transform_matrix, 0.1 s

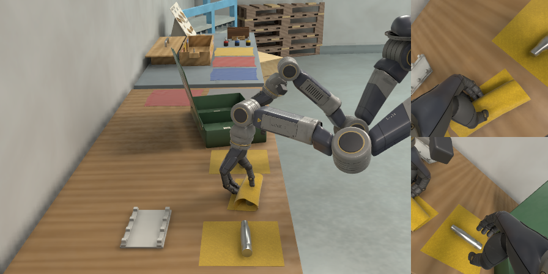R 575 -117 952, -1 0 -100, 100 0 -1, 50, tips 15 14 124, 21 79 126, 4 79 125, -12 80 122, -28 81 109. L 606 110 870, -45 5 -89, -88 11 46, 26, tips 15 -26 124, 21 -67 125, 4 -67 125, -13 -61 122, -28 -64 109. Base. Camera 621 1350 1542, 7 -92 -38, -100 -6 -4
right matrix: 0.002 1.000 -0.005 0.575 1.000 -0.002 0.002 -0.117 0.002 -0.005 -1.000 0.952; gripper: 0.050; thumb: 0.015 0.014 0.124; index: 0.021 0.079 0.126; middle: 0.004 0.079 0.125; ring: -0.012 0.080 0.122; little: -0.028 0.081 0.109
left matrix: -0.124 -0.883 -0.453 0.606 -0.992 0.111 0.053 0.110 0.003 0.456 -0.890 0.870; gripper: 0.026; thumb: 0.015 -0.026 0.124; index: 0.021 -0.067 0.125; middle: 0.004 -0.067 0.125; ring: -0.013 -0.061 0.122; little: -0.028 -0.064 0.109
base: 0.000 0.000 0.000

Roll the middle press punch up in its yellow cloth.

right matrix: 0.002 1.000 -0.006 0.575 1.000 -0.002 0.002 -0.116 0.001 -0.006 -1.000 0.952; thumb: 0.015 0.015 0.124; little: -0.027 0.081 0.109
left matrix: -0.123 -0.884 -0.451 0.607 -0.992 0.111 0.054 0.110 0.003 0.454 -0.891 0.869; gripper: 0.025; thumb: 0.015 -0.027 0.124; middle: 0.004 -0.066 0.125; little: -0.028 -0.065 0.109
